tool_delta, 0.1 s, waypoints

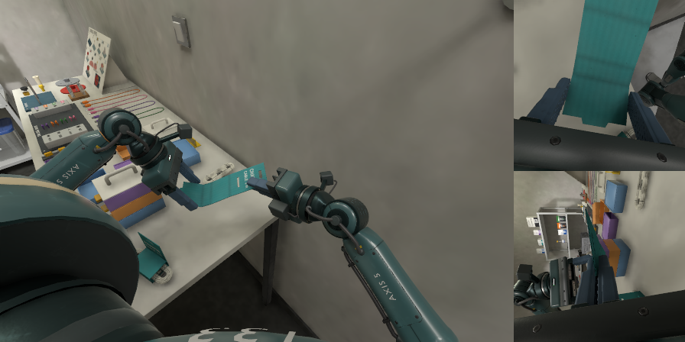R -6 370 377, -74 24 63, 35 94 4, 1. L -150 405 384, 46 88 5, 11 0 -99, 71. Base. Head 31 41. Camera 565, 0 66 75, 100 0 0

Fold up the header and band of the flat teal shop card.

R500478500487500486499 L503500498500480501497 B499500500 E496499
